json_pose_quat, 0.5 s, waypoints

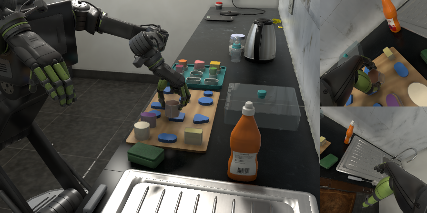R 452 -331 290, 0 0 -100, 100 0 0, 96, tips 15 -12 123, 21 106 124, 4 106 125, -13 107 122, -28 104 102. L 525 103 96, -1 0 -100, -96 -28 1, 41, tips 16 -19 124, 24 -74 125, 7 -75 125, -10 -40 61, -21 -39 55. Base. Camera 1033 -844 602, -46 78 -43, 87 50 -1
{"right": {"position": [0.452, -0.331, 0.290], "rotation": [0.002, -0.707, -0.707, 0.000], "gripper": 0.096, "thumb": [0.015, -0.012, 0.123], "index": [0.021, 0.106, 0.124], "middle": [0.004, 0.106, 0.125], "ring": [-0.013, 0.107, 0.122], "little": [-0.028, 0.104, 0.102]}, "left": {"position": [0.525, 0.103, 0.096], "rotation": [0.004, 0.800, -0.600, -0.002], "gripper": 0.041, "thumb": [0.016, -0.019, 0.124], "index": [0.024, -0.074, 0.125], "middle": [0.007, -0.075, 0.125], "ring": [-0.010, -0.040, 0.061], "little": [-0.021, -0.039, 0.055]}, "base": [0.000, 0.000, 0.000]}

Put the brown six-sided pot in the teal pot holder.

{"right": {"position": [0.451, -0.330, 0.290], "rotation": [0.001, -0.707, -0.707, 0.000]}, "left": {"position": [0.476, 0.202, 0.112], "rotation": [0.003, 0.800, -0.600, -0.002], "gripper": 0.026, "thumb": [0.017, -0.040, 0.120], "index": [0.023, -0.063, 0.123], "middle": [0.006, -0.062, 0.122], "ring": [-0.010, -0.040, 0.058], "little": [-0.021, -0.040, 0.052]}}
